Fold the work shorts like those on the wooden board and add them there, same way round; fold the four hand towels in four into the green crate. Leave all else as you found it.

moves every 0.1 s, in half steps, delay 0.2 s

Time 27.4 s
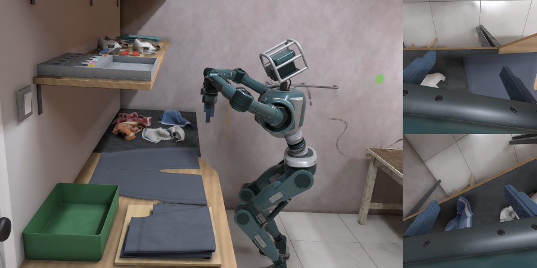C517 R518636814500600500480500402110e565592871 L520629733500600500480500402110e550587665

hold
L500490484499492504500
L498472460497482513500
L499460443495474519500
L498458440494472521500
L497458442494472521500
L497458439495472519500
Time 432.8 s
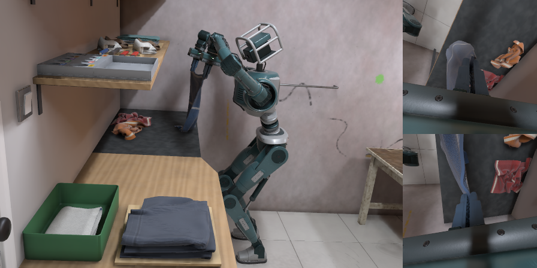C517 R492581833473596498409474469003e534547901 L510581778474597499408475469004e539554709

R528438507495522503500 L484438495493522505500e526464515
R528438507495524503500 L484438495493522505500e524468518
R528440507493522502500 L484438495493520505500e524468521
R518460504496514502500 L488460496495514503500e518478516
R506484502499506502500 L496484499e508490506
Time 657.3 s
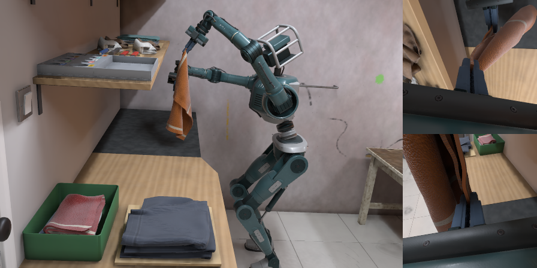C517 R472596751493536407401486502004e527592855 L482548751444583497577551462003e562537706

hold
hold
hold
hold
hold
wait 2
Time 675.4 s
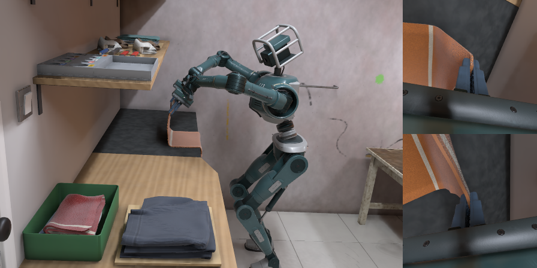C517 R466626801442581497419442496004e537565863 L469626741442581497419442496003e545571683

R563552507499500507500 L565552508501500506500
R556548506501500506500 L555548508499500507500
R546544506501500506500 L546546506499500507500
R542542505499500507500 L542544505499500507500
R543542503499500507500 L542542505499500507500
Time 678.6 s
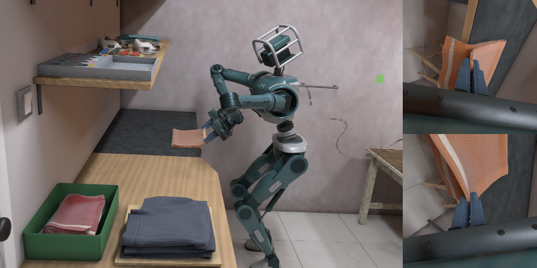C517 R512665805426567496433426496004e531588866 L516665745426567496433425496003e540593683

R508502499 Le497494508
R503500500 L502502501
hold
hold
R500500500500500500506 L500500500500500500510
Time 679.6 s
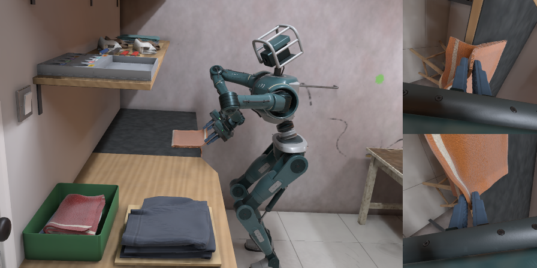C517 R515666805426567496433426496009e531589865 L517666745426567496433425496005e539594684

hold
hold
R500500500500500500509 L500500500500500500509
hold
R500502500500500500509 L500500500500500500509
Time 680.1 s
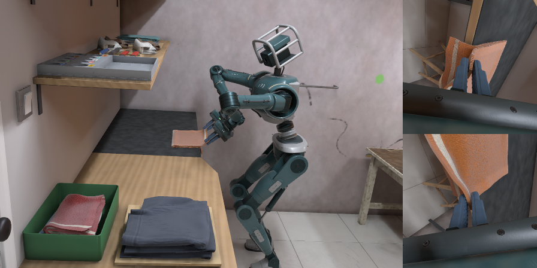C517 R515666805426567496433426496013e531589865 L517666745426567496433426496013e539594684

hold
R502500501501500498500 L503500500500500497500
R514494501501500488500 L514496501500500487500
R527490501502500478500 L527490501502500478500
R532488502501500473500 L532486502503500474500
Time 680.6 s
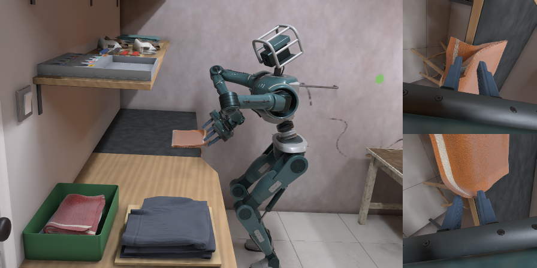C517 R515666805427568496432427496026e531589865 L518666745427568496432427496027e539593684

R532486502501500473500 L532486502501500473500
R523480503501500473500e519458515 L524480501501500473500
R516474502504500472500e519454518 L519474502502500471500
R513468500504500472500e521460519 L514470501502500471500
R512470501503500474500e521466519 L514472501503500474500
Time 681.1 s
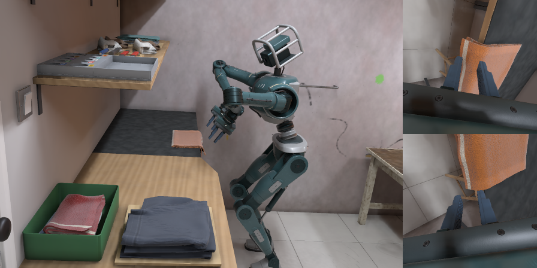C517 R522662805446584497416446496026e534581870 L526661746446584497416446495027e543587680

R507482501500500484500e514480511 L509482502501500486500
R503496500499500494500 L503494500501500496500
L500500500
R500500500
hold
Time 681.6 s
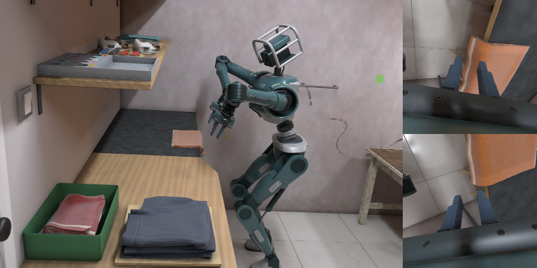C517 R525657805459591498409459495026e538574873 L528657746459591498409459495027e546581676

hold
hold
hold
hold
hold
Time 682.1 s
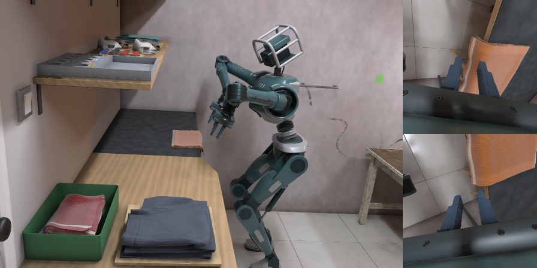C517 R525657805459591498409459495026e538574873 L528657746459591498409459495027e546581676

hold
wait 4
B501503500
B503508500
B505516500
B507523500
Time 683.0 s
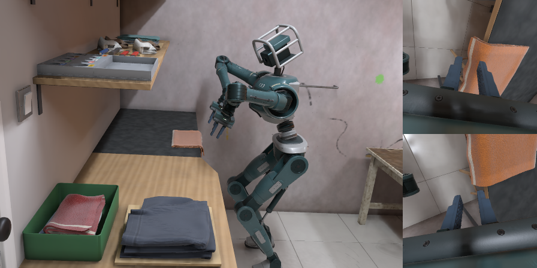C517 R525657804459591498409459495026e538574873 L528657745459591498409459495027e546581676

B508528500
B510531500
B510532500
B510532500
B509529500
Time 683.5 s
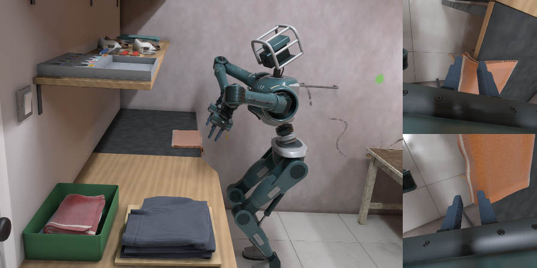C517 R521657790459591498409459495026e535574860 L524657731459591498409459495027e543581663

B508525500
B506519500
B504513500
hold
hold
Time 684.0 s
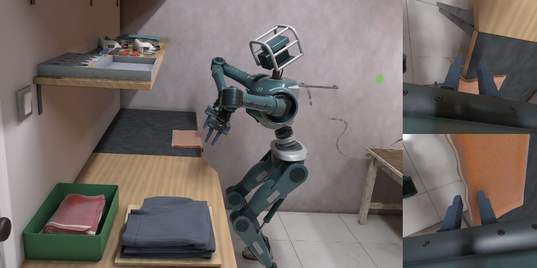C517 R517657776459591498409459495026e531574845 L521657717459591498409459495027e539581648

hold
hold
hold
hold
hold
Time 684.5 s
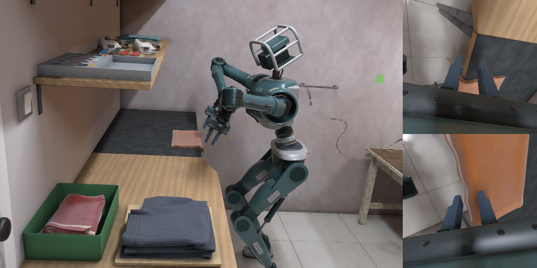C517 R517657776459591498409459495026e531574844 L520657716459591498409459495027e539581647

R489500494504490498500 L505506507514496498503
R480498487508480496503 L511512511528490497504
R477498484509476495500 L513512513534488496500
R477496487511476493500 L513512515534490496500
R477496487509476492500 L513512515532490495500
R475498486508476493500 L512512514532490495504
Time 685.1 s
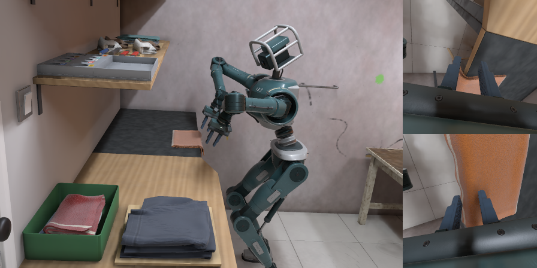C517 R514656773462592498409462482029e530573842 L522659718461591511409463483031e542586641

R475498486509476495500 L512510514534490496500
R477498487509476495503 L513510513535490494500
R477498487509476495500 L513510513535490494500
R477498487509476495504 L512510514534490496504
R477498487509476495500 L512510514534490496500
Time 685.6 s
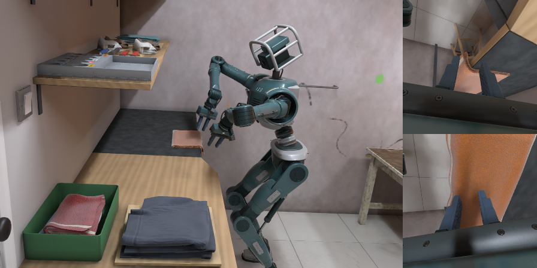C517 R507656770469595498414471459029e529571838 L526662722463586536410476464035e552596630

R477498487509476495500 L512510514532490495500
R477498487509476495500e493494479 L510510513532488495500
R475498486509476495500 L510508513534488496503
R475496486509476495500 L511508511534490496500
R476498489509476495503 L511508511534490496500
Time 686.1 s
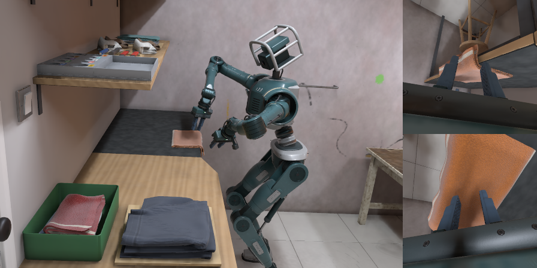C517 R501655766475597500424480438033e527571833 L529664726462573557413494450039e563605623

R476498489509476495500 L511508511534490496500
R477498487511476493504 L510508510534490496504
R476504479511474493500 L501512511532490495500
R474510472511472493500 L491516511532490495500
R475512467511470493500 L487518510534490496500
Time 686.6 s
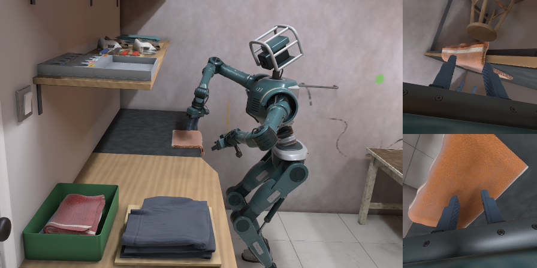C517 R494654763480598504440491421038e524572827 L531667729458554573419515443046e575615620

R475510467511470493500 L488520509534490496505
R475510467511472493500 L490520510532490495500
R476510469511472493503 L487518510532490495500
R476510469511470493500 L487518510532488495500
R473512469512470494500 L487518507532488495503e576580549
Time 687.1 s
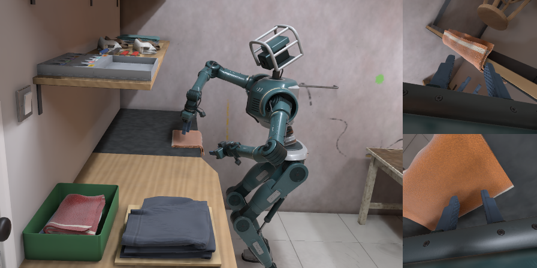C517 R487657754486599509463504407038e520577815 L529671732453532583426536444051e587632623

R472512468512472494500 L488518506534488496500e576576559
R473512469512472494500 L486520505532488495500e568570563
R473510469511470493500 L485518506532488495500e555562566
R475510470511472493500 L485518506531490496500
R483506479508482496500 L492512504521492499500
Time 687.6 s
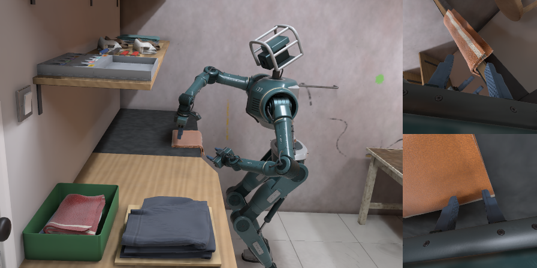C517 R480660746489598517491516402041e518583800 L525676734445508583434556451054e605652636

L497504500508496499503
hold
hold
hold
hold
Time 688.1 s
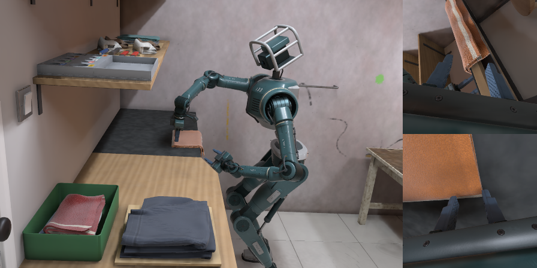C517 R477661741490597521505522402041e518587792 L523679735441496581437565457057e612659646

R500510500 L487502510492502507500
R500522500 L474502520483502515506
R498528499 L469504524481502518500
R498524499 L473502522482502516500
L483502512
R500504500 L493500505498500503500
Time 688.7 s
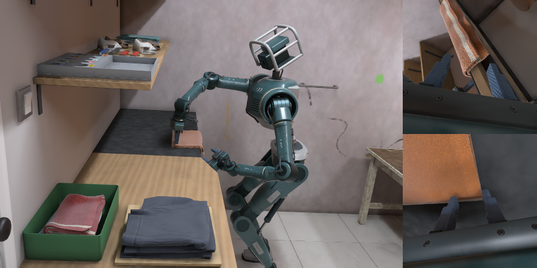C517 R477665741490597521505522402041e518589792 L518679738442499582431555452063e606661646

hold
L500500500
hold
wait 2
R500502500 L491500518501500498500
R500504500 L483498538502500497500
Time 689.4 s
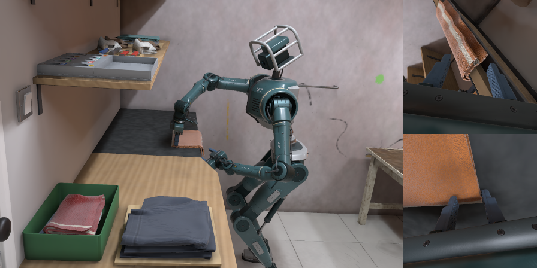C517 R476667741490597521505521402041e518590791 L516680740443500582429550450063e603662647

R500506500 L480498545501500496500
R501504498 L482498539504500495488
R500504497 L504496521513506490500
R500506500 L524496501522512484480
R500506500 L523494493524510483500
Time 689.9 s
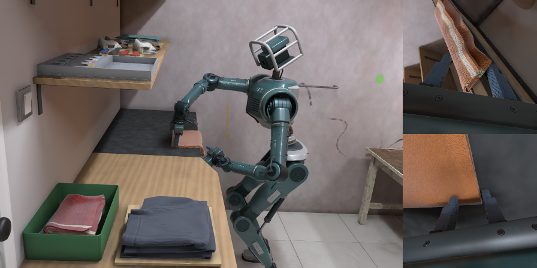C517 R477668741490597521505522402041e518591791 L512679749443499582430553451063e597665652

R500504500 L514492495521506483491
R500504500 L510492497518504484500
L508492496517504485500
R500502500 L505494497510502490500
hold
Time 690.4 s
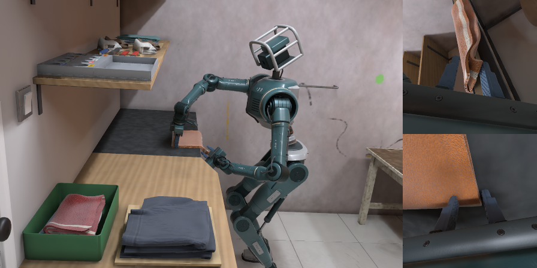C517 R477669741490597521505522402041e518592791 L517677748448492585437571469036e599664651

hold
L499500502
hold
hold
hold
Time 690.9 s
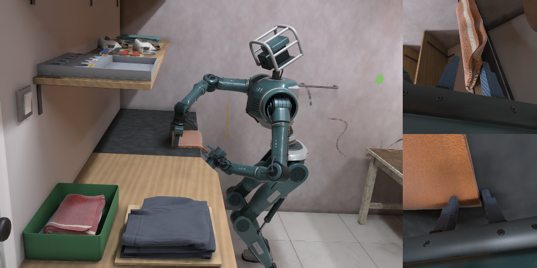C517 R477669741490597521505522402041e518592791 L517677748448490585440575472036e599664651

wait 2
R500506500
R500510500 L498502499500500500494
R500510500 L498504499
R500508500503500500493 L497504498502500501494
R500508503506500499500 L497504498
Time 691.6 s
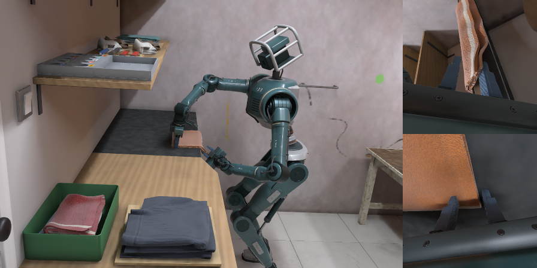C517 R477670741490597521505521402041e518592791 L517677748448490585440575472030e599664651

R499508507507500501488 L496506499500500500496
R499506514509500502500 L496504499
R499504514510500500490 L497504500500500500496
R499504514 L498504499
R499502512503500500495 L497504498498500499496
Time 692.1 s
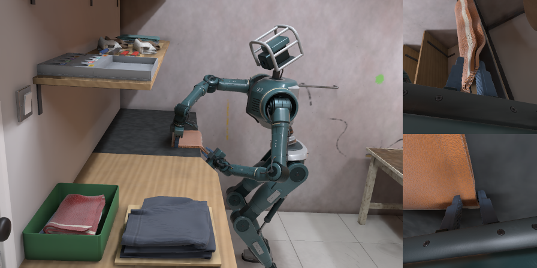C517 R477671742490596525505526403024e518593789 L516678747449489585439575473018e598664652

R497502510
R498500509500500500492 L497502500500500500493
R499500507500500500492 L497504500500500500493
R499502507502500501495 L496504499
hold
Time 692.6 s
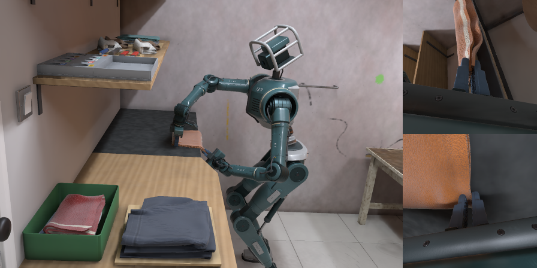C517 R476670744490596526505527404009e518593790 L516679747448490585440575473006e598664652

hold
L500502500
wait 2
R500502503498500499500 L501490498496500499500
R499496502498502499500 L505480497490498497500
R499492502496504499500 L505476497488498496500
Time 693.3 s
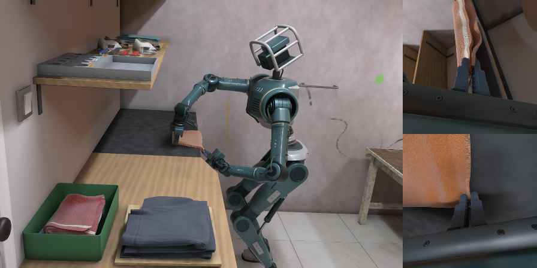C517 R476669744489596527505528404006e518592790 L515679747448490585439575472006e598664652

R500488497 L507474498488498496500
R500484497497502500490 L507474498488498496500
R500482500497502500500 L507476498488498496500
R500482500497504500500 L507476498487498497500
R498482499497504500500 L507474498487498497500
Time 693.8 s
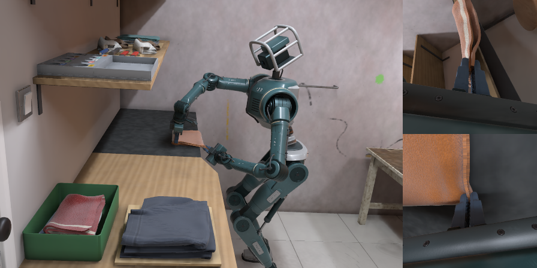C517 R476667744490596525503525403004e518590792 L517673746447501585443573464006e595659644

R499480502496504502500 L502474497482498494500
R499478502494506501500 L501472496476496492500
R498478503494506501500 L501472496473494492500
R500478503494506501500 L501472496473494492500
R500478503493508502500e502480514 L502472494473496492500e433442485
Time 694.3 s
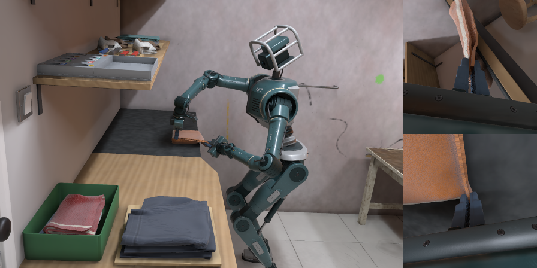C517 R476661744491597521499521402004e518587795 L518666746445517582447569451006e584648635

R500478503493508502500 L502472494473496492500e436444491
R499478502494506501500 L502472494473496492500
R499478502494506501500 L501470496473496492500
R499474504493508502500 L499466492469494491500
R499468507492508501500 L499464489466494491500
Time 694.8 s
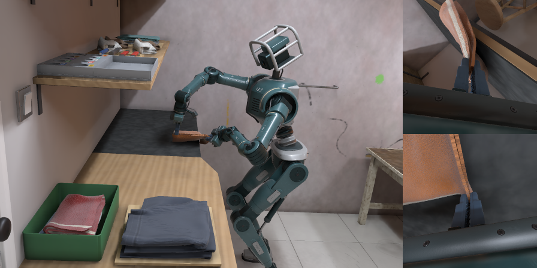C517 R476655745491598516493516401004e518582799 L519658744444541572455558432006e566634631

R499466507492508501500 L497462488466494488500
R498466506492508501500 L495460486466494488500
R498466506492508501500 L498460486466494488490
R499466504493508499500 L498460486466494491500
R500466500494508501500 L497462485467494490500e445438544
